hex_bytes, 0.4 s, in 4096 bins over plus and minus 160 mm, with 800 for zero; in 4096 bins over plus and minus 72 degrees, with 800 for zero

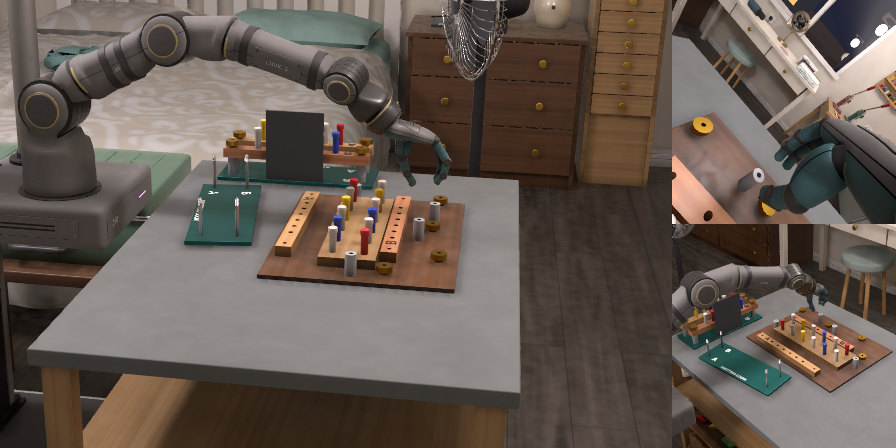R 162 574 1818, 17 98 -1, 98 -17 -6, 29, tips 12 19 104, 18 60 105, 3 60 105. Base. Camera 662, 1 34 94, 100 -2 0

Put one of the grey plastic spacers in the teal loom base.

8008608CF7F58027F2A38800800800800800800800800800800800800
